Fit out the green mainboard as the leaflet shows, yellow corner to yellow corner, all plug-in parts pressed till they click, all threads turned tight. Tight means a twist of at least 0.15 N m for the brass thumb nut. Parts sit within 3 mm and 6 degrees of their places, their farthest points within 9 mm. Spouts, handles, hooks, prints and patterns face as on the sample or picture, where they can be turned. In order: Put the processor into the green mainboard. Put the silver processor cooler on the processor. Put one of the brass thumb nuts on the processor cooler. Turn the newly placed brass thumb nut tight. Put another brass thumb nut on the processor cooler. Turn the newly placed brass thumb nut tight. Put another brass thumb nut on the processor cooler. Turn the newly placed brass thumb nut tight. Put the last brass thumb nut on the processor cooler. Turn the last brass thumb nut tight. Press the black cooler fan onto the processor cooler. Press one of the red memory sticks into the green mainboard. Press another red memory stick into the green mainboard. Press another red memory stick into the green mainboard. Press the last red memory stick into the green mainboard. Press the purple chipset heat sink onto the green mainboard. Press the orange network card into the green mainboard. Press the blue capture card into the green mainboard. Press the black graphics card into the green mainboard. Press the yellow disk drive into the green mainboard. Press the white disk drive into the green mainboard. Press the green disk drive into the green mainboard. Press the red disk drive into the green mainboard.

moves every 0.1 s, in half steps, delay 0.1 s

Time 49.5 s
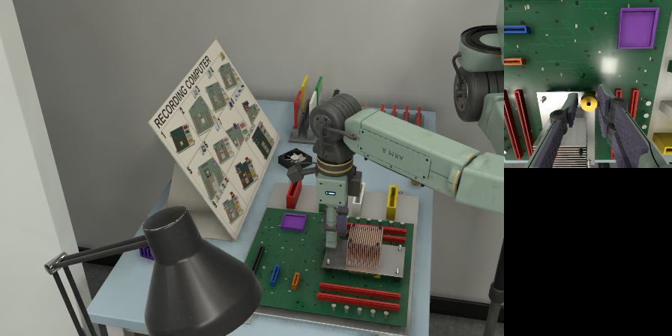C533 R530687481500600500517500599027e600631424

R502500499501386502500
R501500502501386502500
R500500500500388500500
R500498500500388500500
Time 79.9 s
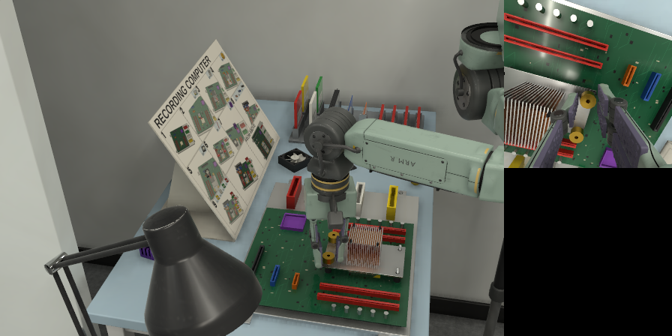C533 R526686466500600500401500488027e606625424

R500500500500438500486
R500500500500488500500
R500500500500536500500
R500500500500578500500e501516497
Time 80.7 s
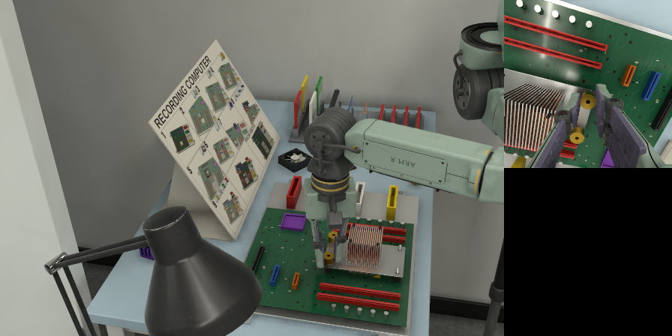C533 R526686465500600499401500511020e606626424

R502500499499616498500e499518498
R502500499499616498500
R502500499499618498500
R502500499499616498500
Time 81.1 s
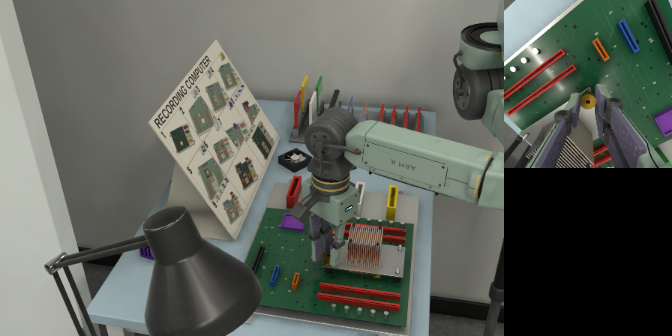C533 R526686465500600500444500583020e607629424

R502500499499612498500
R502500499499594498500
R502500499499564498510
R502500499499512498507
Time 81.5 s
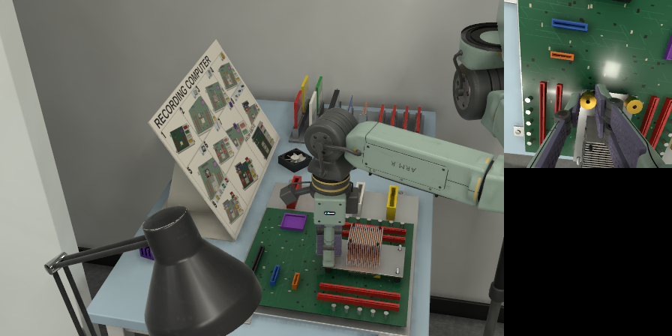C533 R526686465500600500520500598020e607630424

R502500499500464500500e500502500
R500500500500422500500
R500500500500396500500
R498500501500386500500
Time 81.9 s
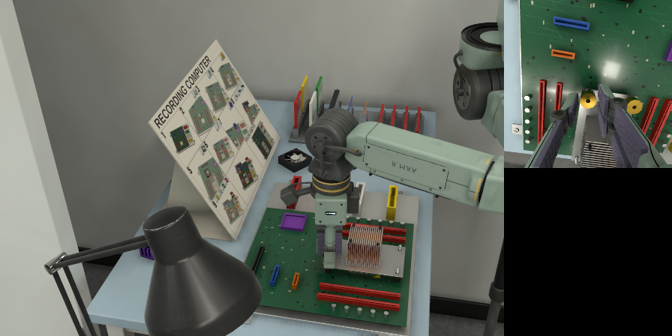C533 R526686465500600500500500600027e607630424

R499500503500386500500e500492500
R501500502500384500500
R500500500500382500500
R500498500500382500500e499492498
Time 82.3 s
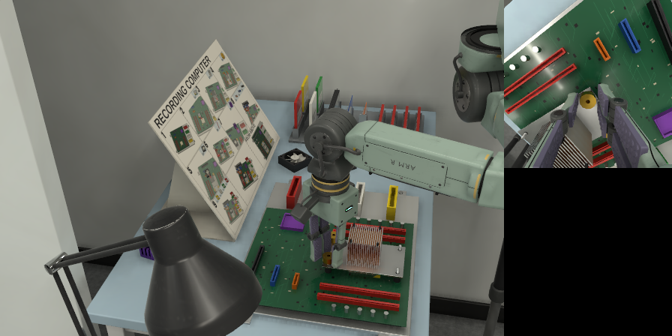C533 R526686465500600500434500575027e606628424

R498500501500382500500
R498502501501384502500
R498502501501386502500
R500500500500406500500
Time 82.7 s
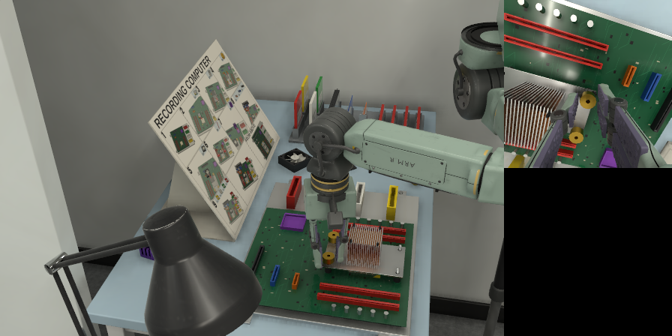C533 R526686466500600500401500488027e606625424

R500498500500438500486
R500500500500488500500
R500500500500536500500
R500500500500578500500e499516498
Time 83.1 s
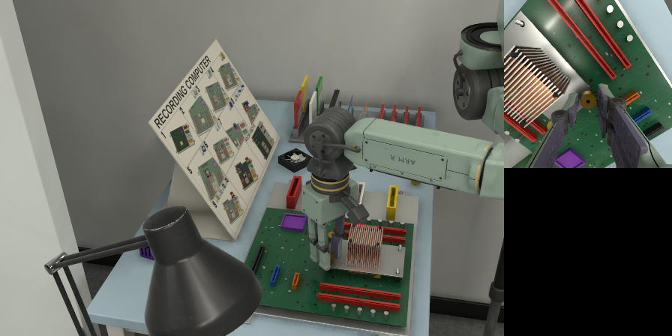C533 R526686466500600500416500446022e606623424

R500500500500604500500
R500500500500614500500
R500500500500618500500
R500500500500616500504
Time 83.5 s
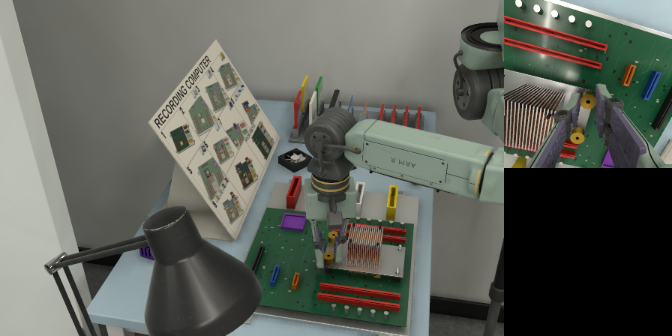C533 R526686465500600500400500501020e606626424

R500500500499616498500e496514500
R500500500499616498500
R502500499500618500500
R502500499500618500500
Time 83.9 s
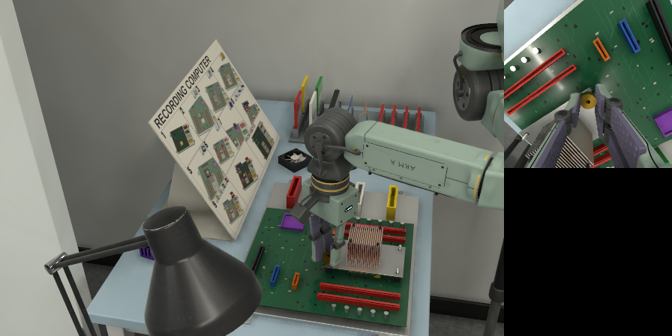C533 R526686465500600500443500582019e606628424

R502500499499612498500
R502500499499592498500
R502500499500562500510
R502500499500514500507
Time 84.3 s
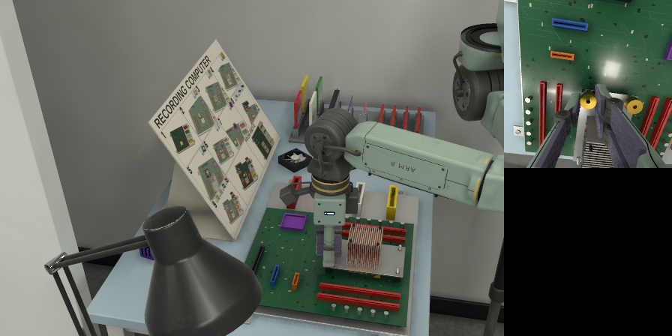C533 R526686465500600500519500598019e606630424

R500500500500464500500e497502499
R500500500500422500500
R500500500500396500500
R500500500500386500500
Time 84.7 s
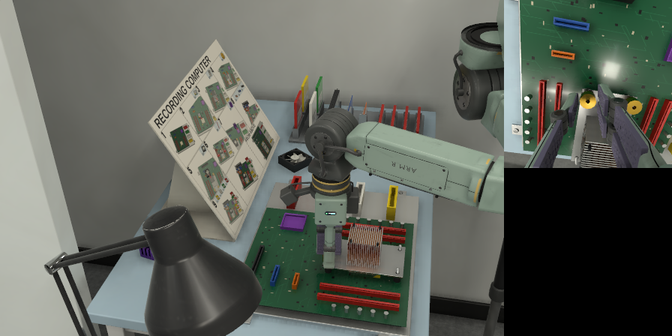C533 R526686465500600500501500600027e607630424

R499500503500384500500e496492500
R499500503500384500500
R500500500500382500500
R500500500500384500500
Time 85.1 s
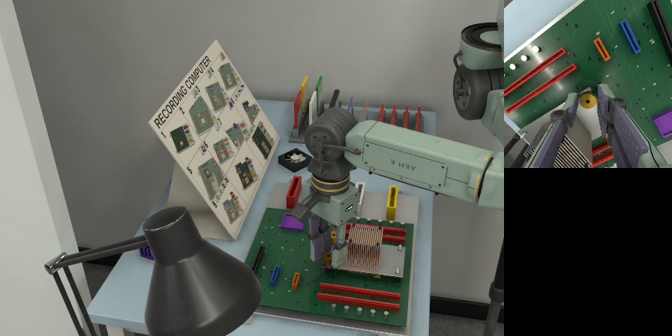C533 R526686466500600500426500567027e606628424

R498500501500382500500
R498500501501384502500e500494500
R500500500501386502500
R500500500502408499500
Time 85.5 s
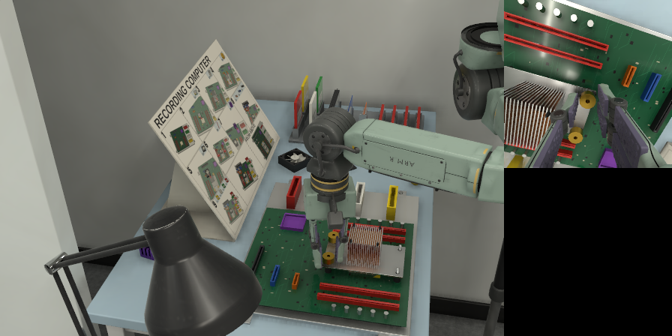C533 R526686466500600499400500498027e606625424

R500500500502434499500
R500500500500464500500
R500500500
hold
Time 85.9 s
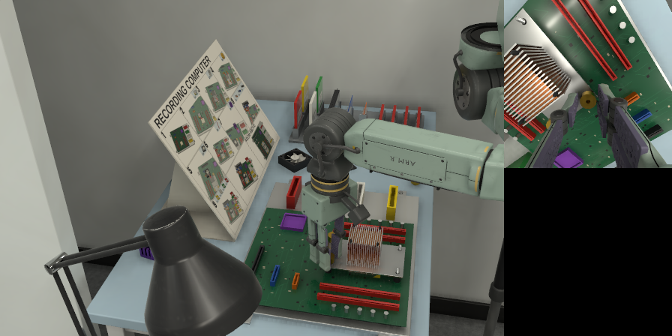C533 R526686465500600500420500440027e606624424

hold
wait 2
R500504500
hold
hold
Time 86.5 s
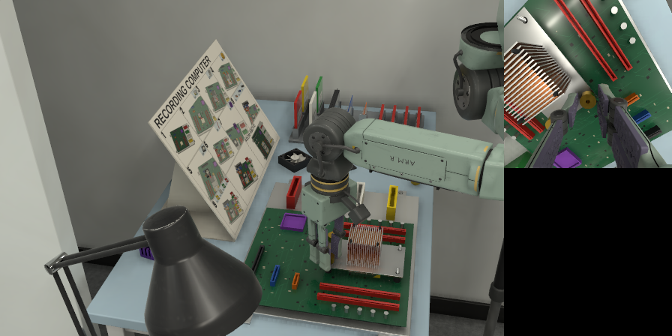C533 R526687465500600500420500440027e606624424

hold
R500500500500524500486
R500500500500550500500
R500500500500580500500
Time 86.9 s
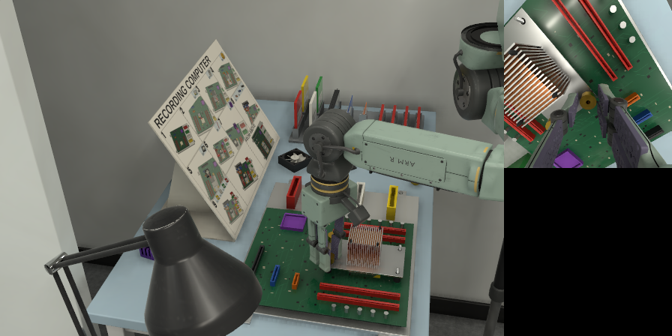C533 R526687465500600500417500445027e606624424

R500500500500604500500e499516498
R500500500500614500500
R500500500500616500500
R500500500500616500500
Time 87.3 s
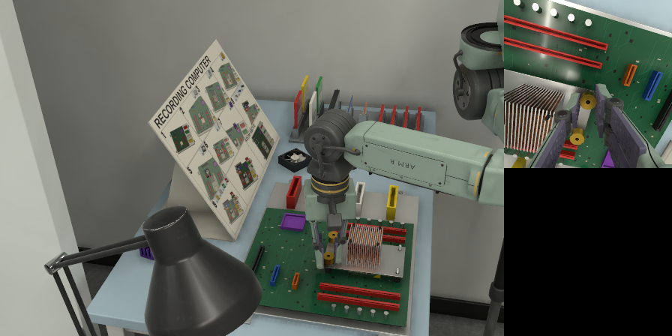C533 R526687466500600500401500512020e606626424

R500500500500616500504
R500500500498618501500e502512499
R500500500498618501500
R500500500500618500500
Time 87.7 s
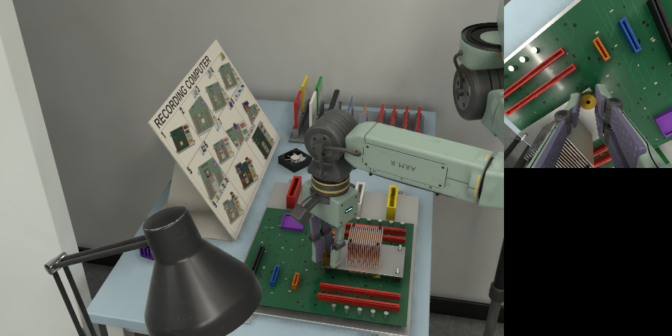C533 R526687465500600500435500576019e607628424

R499500498499612498500
R500500500499592498500
R500500500500562500510
R500500500500512500507
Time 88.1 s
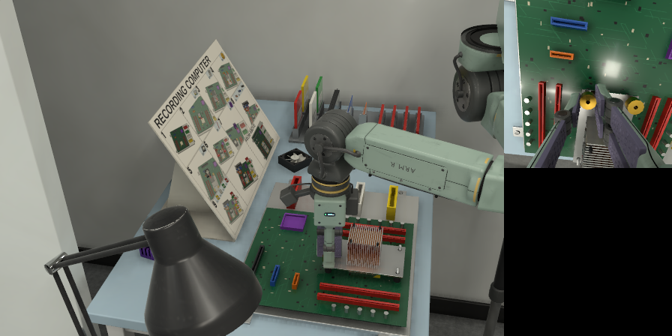C533 R526687465500600500519500598019e606630424

R500500500500464500500e497502499
R500500500500422500500
R501502502500398500500
R500500500500386500500
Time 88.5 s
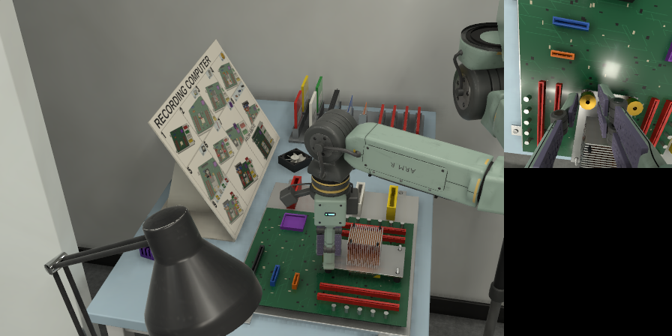C533 R526687465500600500501500600027e606630424

R498498501500382500500e498492501
R500500500500382500500
R501500502500384500500
R500500500500382500500e499492498
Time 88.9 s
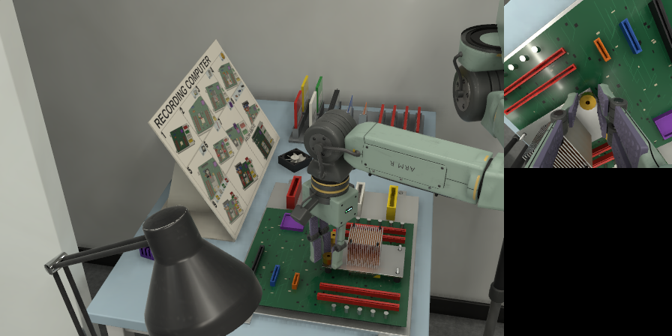C533 R526687465500600500426500567027e606628424

R498500501501382502500
R498500501501382502500
R500500500500390500500
R500500500500410500500
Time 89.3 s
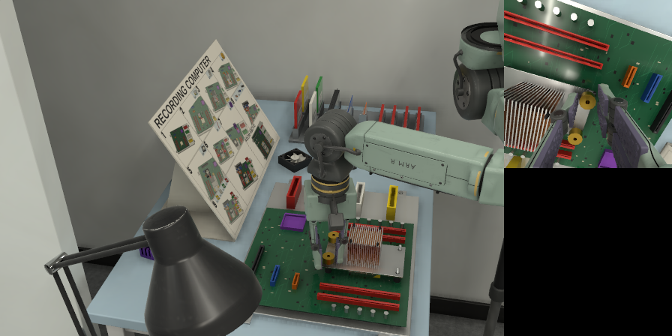C533 R526687466500600500401500486027e606626424

R500500500500438500486
R500500500500486500500
R500500500500538500500e499512498
R500500500500578500500
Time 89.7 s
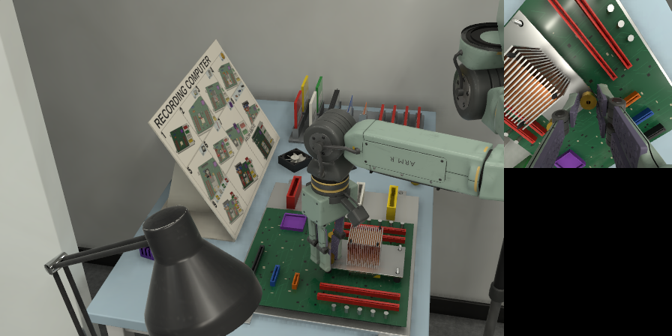C533 R526687466500600499417500444024e606624424

R500500500500604500500
R500500500500616500500
R500500500499616498504
R500500500499616498500e497514499
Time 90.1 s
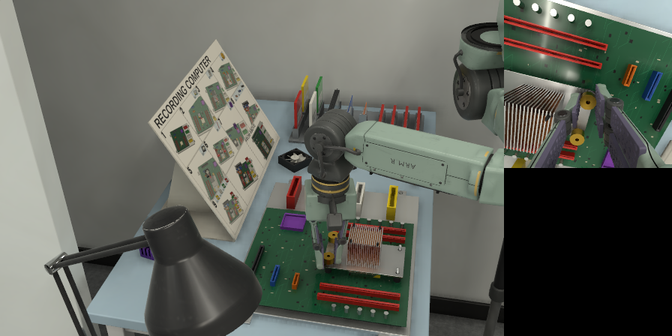C533 R526687465500600500401500512020e607626424

R500500500500616500500
R500500500500616500500
R500500500500616500500
R500500500500616500500
